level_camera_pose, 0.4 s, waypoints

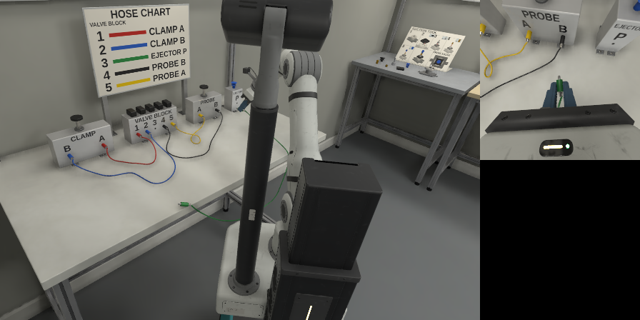R 47 557 1300, -46 85 27, 51 0 86, 12. Base. Camera 1513, 4 54 84, 100 -7 0
R512639575454585527551500586012 B500500500

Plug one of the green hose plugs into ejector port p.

R521646604462584538569499572001
